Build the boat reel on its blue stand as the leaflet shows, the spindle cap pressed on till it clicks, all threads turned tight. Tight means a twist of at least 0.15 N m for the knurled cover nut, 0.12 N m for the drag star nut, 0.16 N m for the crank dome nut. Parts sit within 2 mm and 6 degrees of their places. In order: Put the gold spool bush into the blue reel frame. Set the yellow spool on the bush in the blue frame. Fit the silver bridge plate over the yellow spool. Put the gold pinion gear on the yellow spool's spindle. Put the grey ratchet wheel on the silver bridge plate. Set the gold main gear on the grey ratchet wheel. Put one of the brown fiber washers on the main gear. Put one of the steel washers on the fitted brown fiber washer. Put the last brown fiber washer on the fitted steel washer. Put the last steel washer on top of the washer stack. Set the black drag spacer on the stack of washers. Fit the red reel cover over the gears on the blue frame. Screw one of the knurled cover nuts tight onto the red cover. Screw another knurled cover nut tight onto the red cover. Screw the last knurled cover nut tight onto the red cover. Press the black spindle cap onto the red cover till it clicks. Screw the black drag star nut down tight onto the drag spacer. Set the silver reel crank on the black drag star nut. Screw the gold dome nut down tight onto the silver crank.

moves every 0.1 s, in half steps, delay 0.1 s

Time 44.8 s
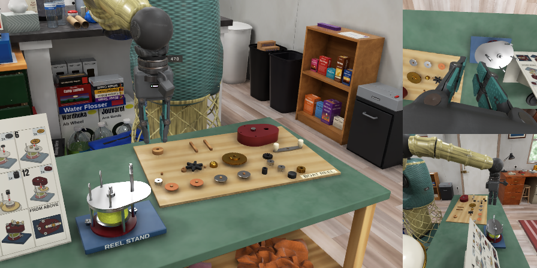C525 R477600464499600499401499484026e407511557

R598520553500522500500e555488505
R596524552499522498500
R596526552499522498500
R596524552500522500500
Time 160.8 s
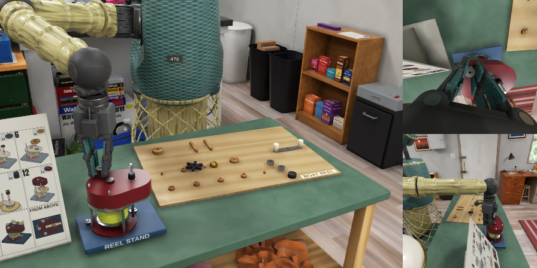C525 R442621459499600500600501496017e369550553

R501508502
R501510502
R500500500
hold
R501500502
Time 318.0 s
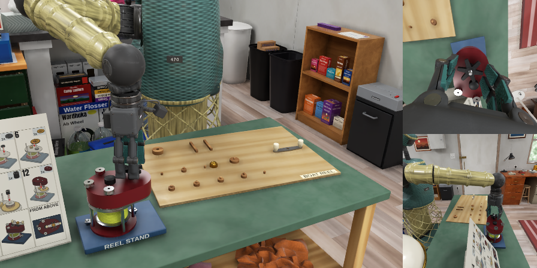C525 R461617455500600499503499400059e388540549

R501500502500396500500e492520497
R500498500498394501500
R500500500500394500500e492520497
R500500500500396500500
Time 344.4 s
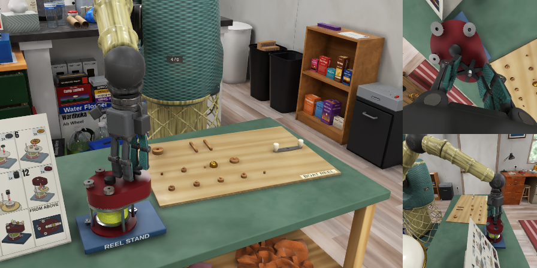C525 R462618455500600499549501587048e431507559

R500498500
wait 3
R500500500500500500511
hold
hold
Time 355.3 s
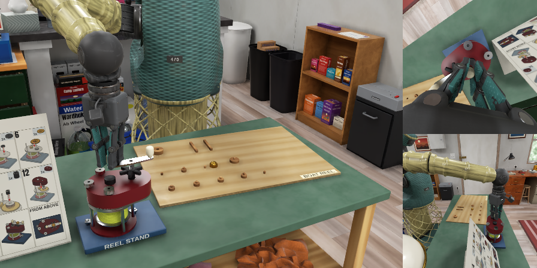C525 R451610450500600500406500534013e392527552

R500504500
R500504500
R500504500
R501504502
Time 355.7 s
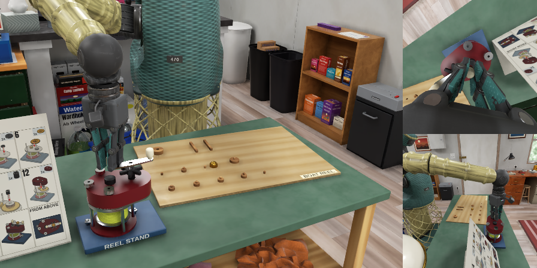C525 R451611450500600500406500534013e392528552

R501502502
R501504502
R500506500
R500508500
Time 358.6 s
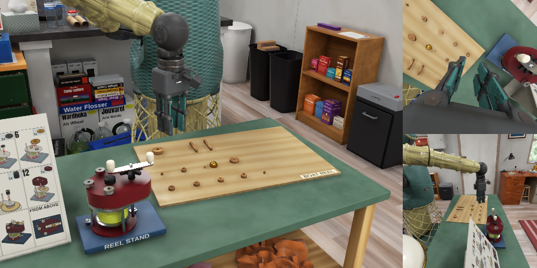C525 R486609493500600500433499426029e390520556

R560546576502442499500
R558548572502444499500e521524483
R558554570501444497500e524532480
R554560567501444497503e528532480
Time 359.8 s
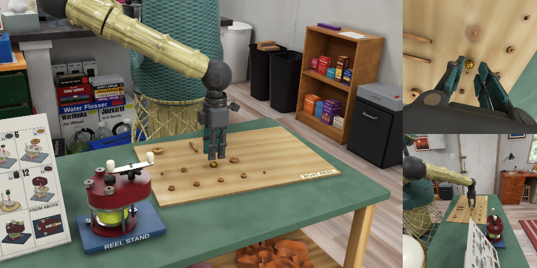C525 R513645524500600500532499405032e405538546

R502500499500500500500
hold
R500502500
R498508501
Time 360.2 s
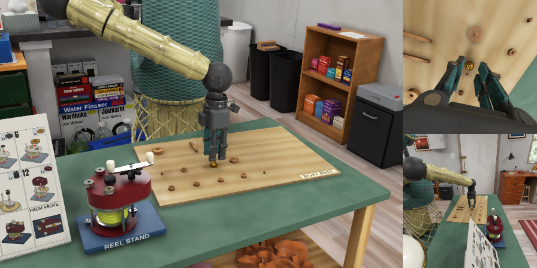C525 R513645524500600499533499405032e405538546

R498518501
R498528501
R500534500e504522494
R500528500
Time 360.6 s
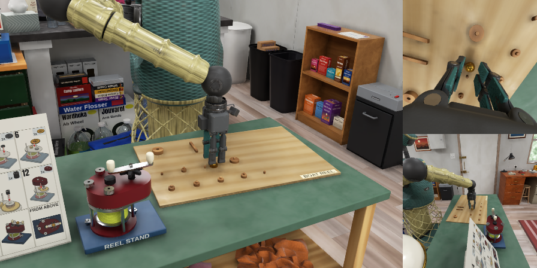C525 R513649524500600499532499405032e406541545

R500516500
hold
hold
R500500500500500500477
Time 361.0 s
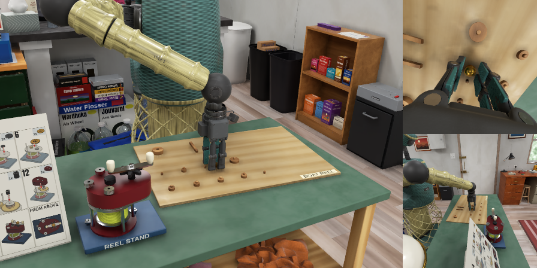C525 R513653524500600499532499405032e406542545

hold
hold
hold
hold
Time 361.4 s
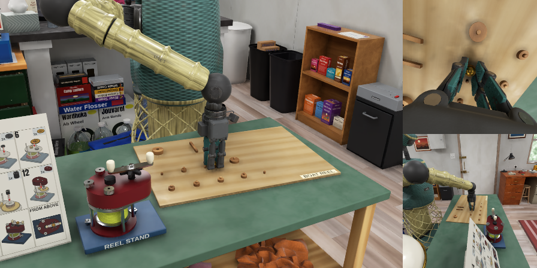C525 R513653524500600499532499405019e406542545

hold
R500488500
R500472500
R495446494500490500500e482476509
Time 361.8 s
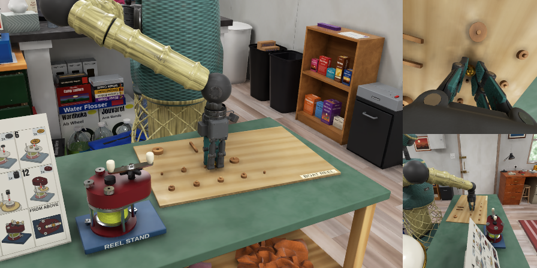C525 R513652524500600499532499405019e406542545

R488424484500480500500e470472512
R475418465500472500500e462474514
R464420448500468500500e459476515
R456426435500468500500e456484514
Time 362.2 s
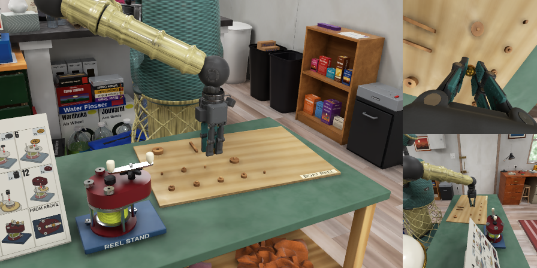C525 R509636519501600499547499412019e398535548

R450434431501468502500e457492512
R448440427501466502500e462498509
R447442426500466500500e465498510
R446446424498466501500e471498509
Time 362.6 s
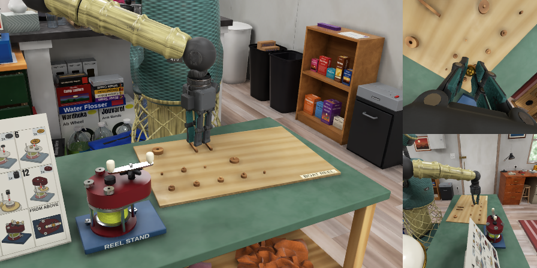C525 R499623506500600500565500424019e391534550

R446446424498466501500e475500508
R446446424498466501500e480500505
R446448424498468501500e485498505
R445450422500468500500e490502502
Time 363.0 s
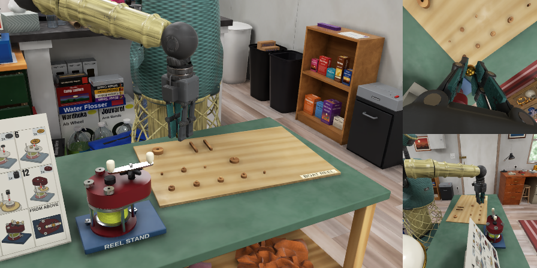C525 R487611490500600500582499443019e385534552

R445454422500466500500e496504500
R444458418498466501500e499506498
R441466417498466501500e505508496
R440482416499466503500e511520490
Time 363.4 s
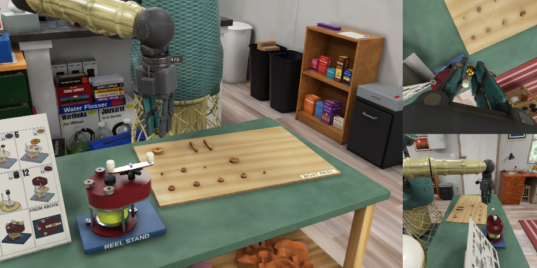C525 R473600470501600500595499468019e384536551

R444504418499468503500
R460538439498472501500
R477562466498476501500
R490560487496484502500
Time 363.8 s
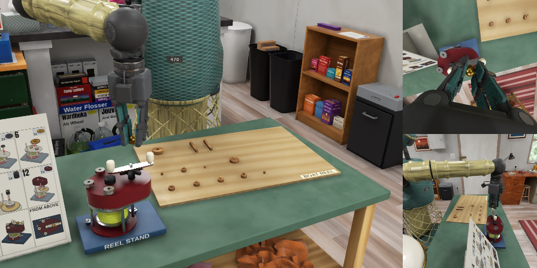C525 R462604456500600501599500490019e386542549

R498538496e494522496
R501518502
hold
hold
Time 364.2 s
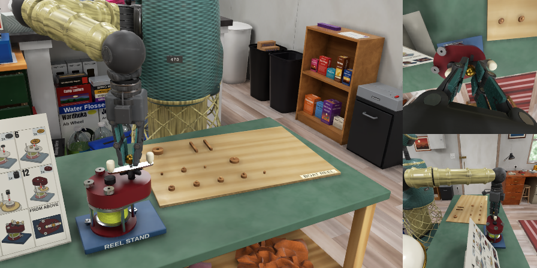C525 R461611455499600499600500495019e385545548

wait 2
R501502502
R501504502
R500506500
R500506500
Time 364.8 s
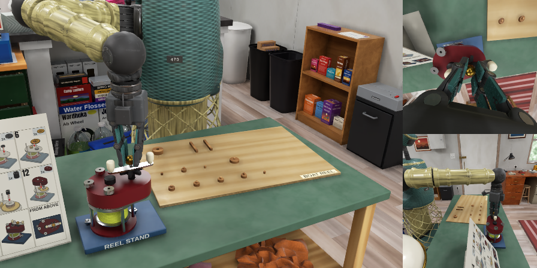C525 R461612455499600499600500494019e385546548

hold
R501504502
R501504502
R500504500
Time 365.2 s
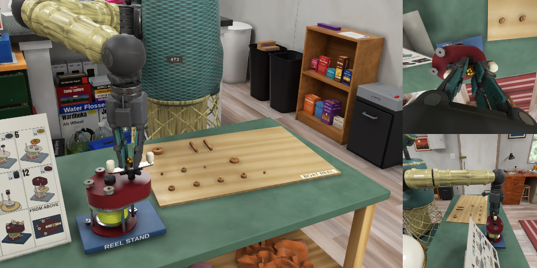C525 R461613455499600499600500494019e385546548

R500504500
R500506500
R501508502
hold
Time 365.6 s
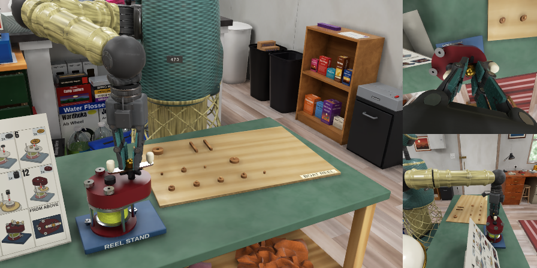C525 R461613455500600499600500495019e385546548

R500500500
hold
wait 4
R501500502502516499500
R501500502502536499500
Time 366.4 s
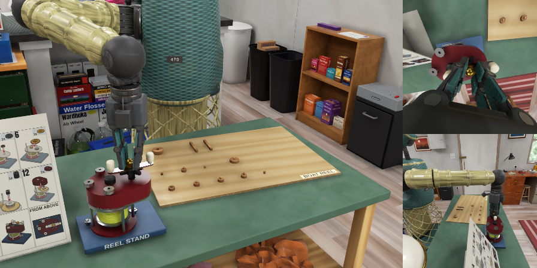C525 R461613455500600499600500493019e385546548

R501500502500564500500e503492501
R501500502500588500500
R501500502500600500500e504486503
R501502502500602500500
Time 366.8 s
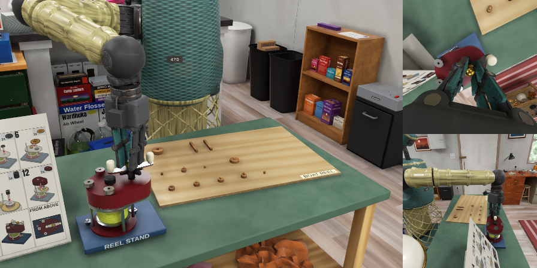C525 R461613455500600499583500444019e386543549

R501502502499604498500e502484504
R501502502500606500500
R501500502500608500500e506484504
R501500502500608500500
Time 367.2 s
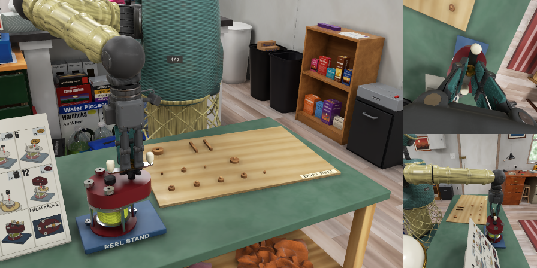C525 R461613455500600499529499404019e387540549

R501500502502606499500e508484503
R501502502500606500500
R501502502500608500500e509480505
R501502502500608500500
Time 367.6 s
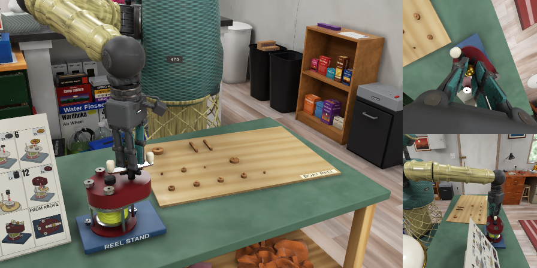C525 R461613455500600499452499412019e389536550

R501502502500608500500e511480504
R501502502500608500500
R501502502499608498500e513478505
R501502502499606498500
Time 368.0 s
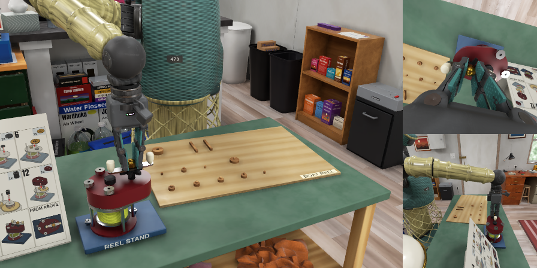C525 R461613455500600499401499483019e392530551

R501502502502606499500e518478505
R501502502502608499500
R501502502502608499500e520478504
R501502502500608500500
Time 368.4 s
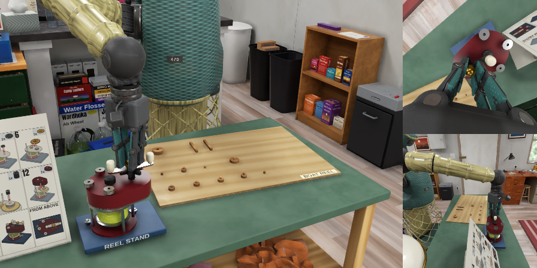C525 R461613455500600499419500559019e397525552

R501502502500608500500e521476508
R501502502500606500500
R501502502500594500500e520480506
R501502502500576500500
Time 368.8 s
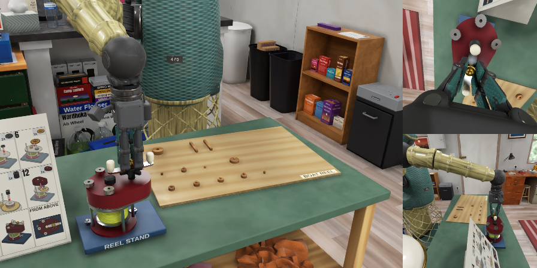C525 R461613455500600499484501599019e402520554

R501502502500546500500
R501502502500518500500
hold
hold
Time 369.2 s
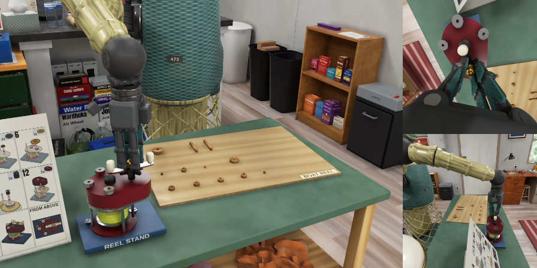C525 R461613455499600499513501599019e403518554

R500500500500500500500
hold
hold
hold
R500500500500500500500
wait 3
R500500500500500500510
R500500500500500500509
hold
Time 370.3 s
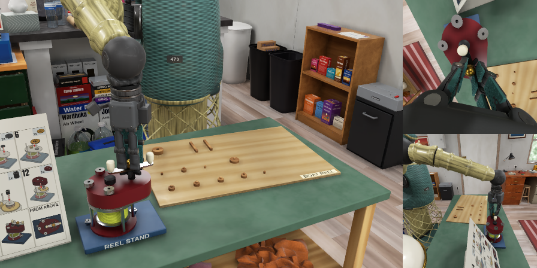C525 R461613455500600499514501599026e404518554

hold
R501496502
R501484502500498500500
R501470502500496500500
R501470502500486500500
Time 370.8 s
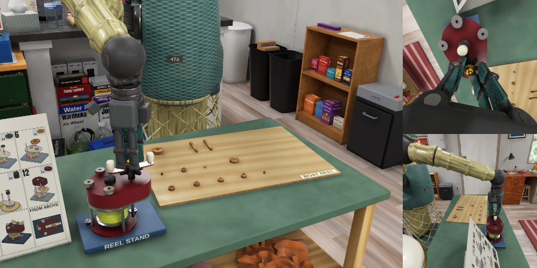C525 R461612455500600499513501599028e403517554

R501480502500468500500
R500492500500438500500e480514496
R500498500500408500500e473526490
R500500500500394500500
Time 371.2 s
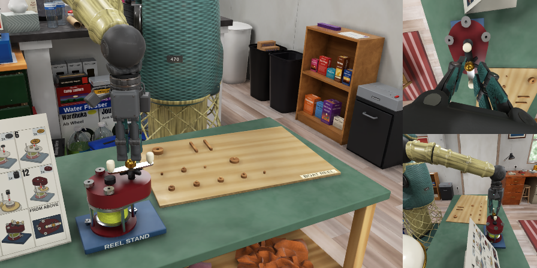C525 R461608455500600499488501599028e401517555

R500500500501392502500e476528491
R503500501500392500500
R502500499500392500500e477528493
R500500500500392500500
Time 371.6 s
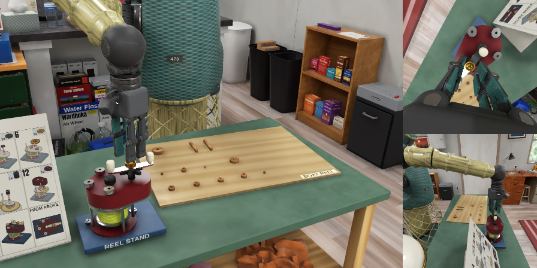C525 R461608455500600499420500561028e396523553

R501498502500390500500e481526493
R503498501500390500500
R500500500498392501500e485526492
R500500500498392501500
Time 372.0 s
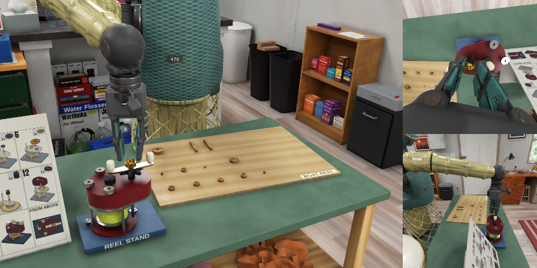C525 R461607455500600499403500474028e391529552

R501502502500392500500e486526493
R500500500501394502500
R500500500501396502500e492526493
R503500501500396500500
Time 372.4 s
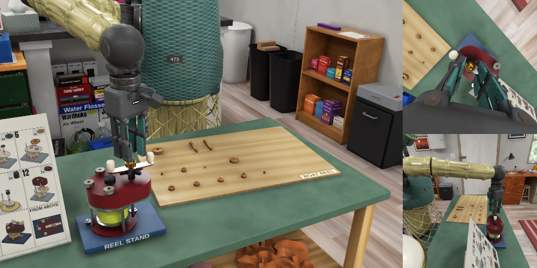C525 R461608455500600499451499413028e389534550

R500500500500396500500
R500498500500396500500e490518498
R503500501500396500500
R501500502500398500500e491522495
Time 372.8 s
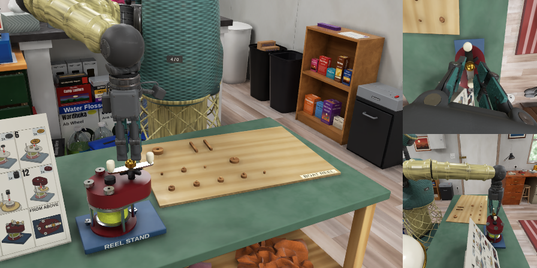C525 R461608455500600499526499403028e387538550

R500498500498398501500
R500500500498396501500e494518496
R500500500500396500500
R500500500501396502500e496516497
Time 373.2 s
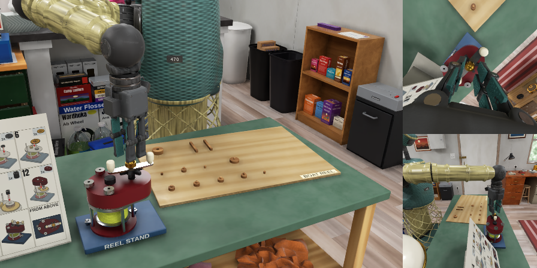C525 R461607455500600499580499441028e386541549

R500498500500396500500
R501502502500408500500e495514498
R503508501500432500500
R502516499500458500500
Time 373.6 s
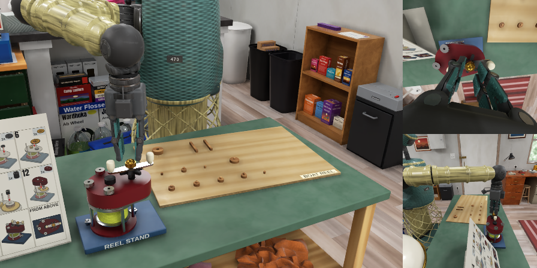C525 R461608455500600499599500510028e385544549

R500524500500482500500
R500528500e496518497
R500520500e498516496
R500510500
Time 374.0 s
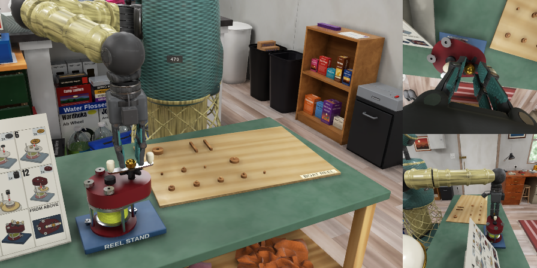C525 R461612455500600500596500529028e385547548

hold
hold
R503498501500500500481
hold
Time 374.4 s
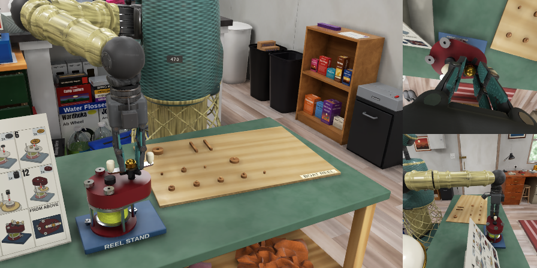C525 R461614455500600500596500529028e384548548

hold
hold
R501500502500516500500e505482502
R503500501500560500500e522438509
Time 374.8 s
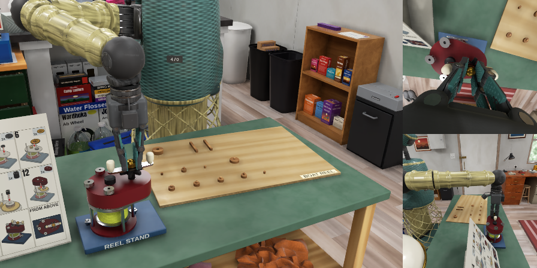C525 R461614455500600500596500529018e385548548

R503502501500596500500e543398517
R501500502501608502500e546408518
R501500502501608502500
R501500502501608502500
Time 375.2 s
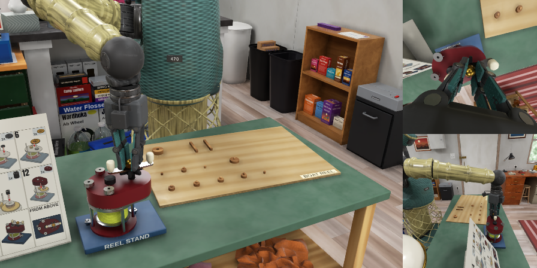C525 R461614455500600499592499461018e393530551

R501500502500608500500
R501500502500606500500e519474507
R501500502500606500500
R501500502502608499500
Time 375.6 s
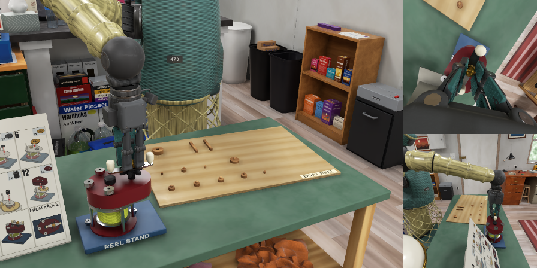C525 R461614455500600499537499407018e397523553

R501500502502612499500e525476506
R501500502501612502500
R501500502501612502500e530474508
R501500502500612500500
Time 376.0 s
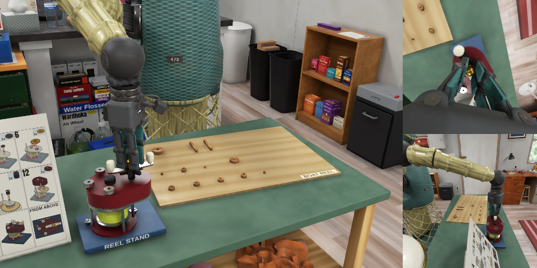C525 R461614455500600499466499406018e402519554

R501500502500612500500
R499500503502612499500e537476507
R501500502502612499500
R499500503502612499500
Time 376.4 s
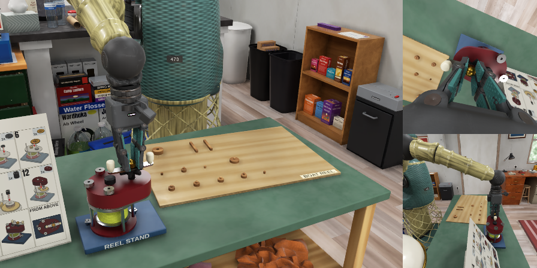C525 R461614455500600498404500472018e411512556

R499500503501612502500e545478510
R499500503501612502500
R498500501502612499500
R498500501502612499500
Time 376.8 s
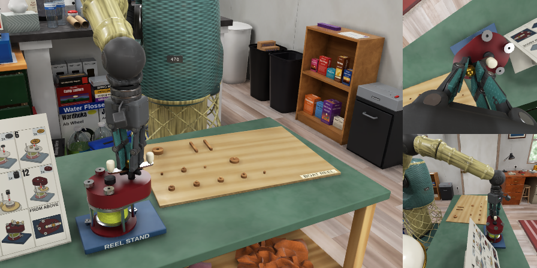C525 R461614455500600498410501543018e418508558

R498500501501614502500e553486510
R498500501501614502500
R498500501501612502500
R498500501501612502500
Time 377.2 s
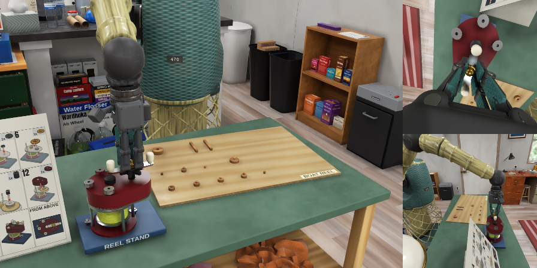C525 R461614455500600499472501596018e429505560

R498500501501608502500e548496508
R498500501501592502500e529500506
R498500501501572502500
R498500501501542502500
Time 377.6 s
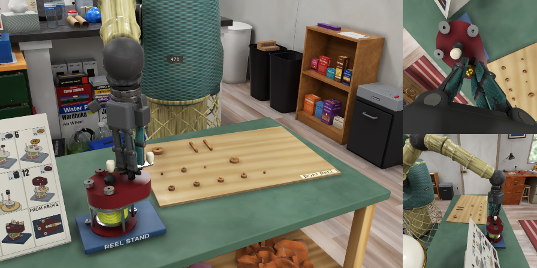C525 R462614455500600499547501588018e439504562

hold
hold
hold
R500500500500500500500
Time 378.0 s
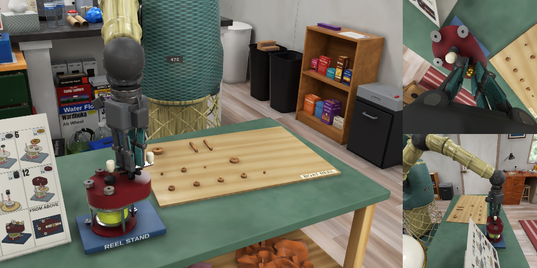C525 R462614455500600499563501578018e442504562

hold
hold
hold
R500500500500500500500
hold
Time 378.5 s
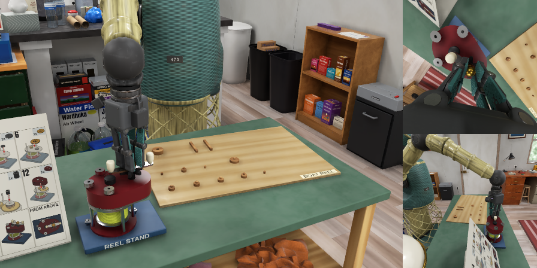C525 R462614455500600499564501577018e442504562

hold
hold
R500500500500498500510
hold
hold
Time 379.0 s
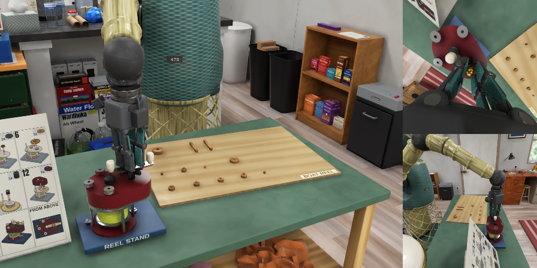C525 R461614455500600499563501577027e442504562

hold
R501496502
R501480502500498500500
R498468501500494500500
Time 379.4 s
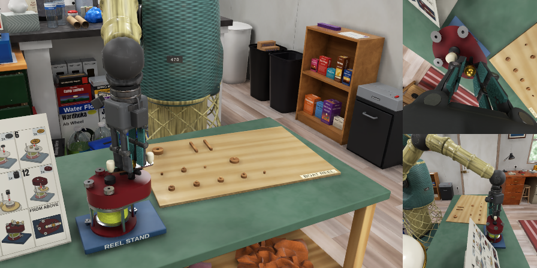C525 R461613455500600499563501578028e442504562

R498470501500482500500
R501482502500462500500
R500492500501430502500
R500496500501404502500
